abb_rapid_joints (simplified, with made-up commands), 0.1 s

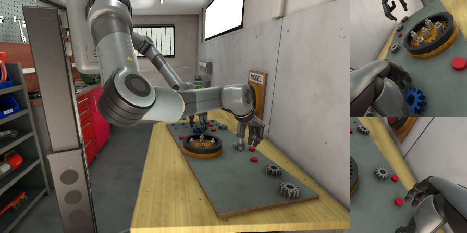R joints -10 50 -17 114 34 -49 15, 489 -322 957, 0 0 -100, 97 26 0, 53, tips 17 12 124, 27 82 125, 6 82 125, -13 40 66. L joints 66 49 -105 96 81 -13 -14, 506 67 895, 0 0 -100, -28 96 0, 67, tips 17 -4 124, 27 -90 125, 6 -86 125, -13 -40 66. Torso joints 843. Base. Camera -19 -846 1278, 38 88 -29, 92 -40 -2
T_ROB_R: MoveAbsJ [-9.7,50.1,-16.8,114.0,34.2,-49.0,14.8], v10, fine, tool0;
T_ROB_R: g_MoveTo 53.4;
T_ROB_R: Set_thumb [16.9,11.9,123.8];
T_ROB_R: Set_index [26.7,81.6,124.9];
T_ROB_R: Set_middle [5.6,81.9,124.8];
T_ROB_R: Set_ring [-13.1,40.1,66.5];
T_ROB_L: MoveAbsJ [65.6,48.6,-105.1,96.2,81.2,-12.8,-13.6], v10, fine, tool0;
T_ROB_L: g_MoveTo 67.3;
T_ROB_L: Set_thumb [17.0,-4.1,123.9];
T_ROB_L: Set_index [27.5,-89.8,125.2];
T_ROB_L: Set_middle [5.6,-86.0,124.7];
T_ROB_L: Set_ring [-13.1,-40.0,66.4];
Set_torso [843.1];
Set_base [0.0,0.0,0.0];

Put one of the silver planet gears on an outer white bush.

T_ROB_R: g_MoveTo 53.5;
T_ROB_R: Set_thumb [17.0,11.6,123.8];
T_ROB_R: Set_index [26.3,81.8,124.9];
T_ROB_R: Set_ring [-13.3,40.2,65.7];
T_ROB_L: MoveAbsJ [65.3,48.0,-105.2,95.5,81.7,-12.6,-14.2], v30, fine, tool0;
T_ROB_L: g_MoveTo 61.2;
T_ROB_L: Set_thumb [17.0,-7.1,123.9];
T_ROB_L: Set_index [27.5,-86.8,125.2];
T_ROB_L: Set_middle [5.6,-81.0,124.7];
T_ROB_L: Set_ring [-13.3,-40.0,66.5];
